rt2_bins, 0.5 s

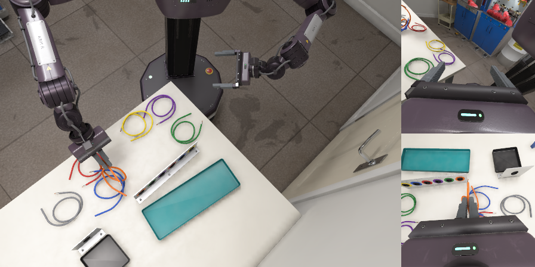R 630 -366 161, 51 31 -80, 53 -85 1, 5. L 336 54 177, -27 -90 -35, -95 21 21, 110. Camera 894 -195 1136, -31 14 -94, 17 98 9

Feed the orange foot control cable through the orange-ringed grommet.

0 87 199 131 128 129 140 255 128 128 128 128 128 128 0
